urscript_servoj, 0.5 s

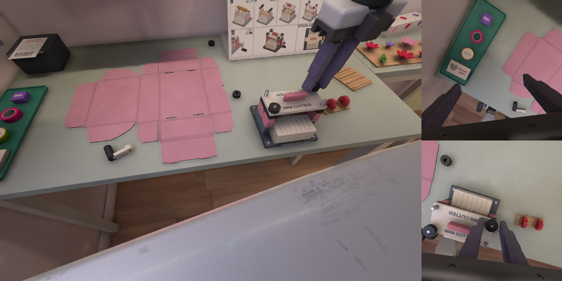R joints 113 76 -95 114 -78 103 40, 375 -371 109, 0 0 -100, -2 -100 0, 32. L joints 127 33 -117 60 -61 101 -128, 550 300 218, 0 0 -100, 50 -87 0, 128. Torso joints 233. Base. Head -20 57. Camera 136 -23 389, 51 -18 -84, -33 -94 0
servoj([1.9798, 1.3332, -1.6638, 1.9898, -1.3595, 1.8055, 0.6969]) # right
rq_move(192) # right
servoj([2.2084, 0.5757, -2.0380, 1.0430, -1.0729, 1.7607, -2.2301]) # left
rq_move(0) # left
set_torso([0.233])
set_base([0.000, 0.000, 0.0000])
set_head([-0.3403, 0.9946])

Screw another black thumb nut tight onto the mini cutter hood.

servoj([1.9406, 1.3339, -1.6269, 1.9922, -1.3678, 1.8103, -0.4879]) # right
servoj([2.2067, 0.5768, -2.0386, 1.0466, -1.0737, 1.7574, -2.2284]) # left
set_torso([0.235])
set_base([0.000, 0.000, -0.0002])
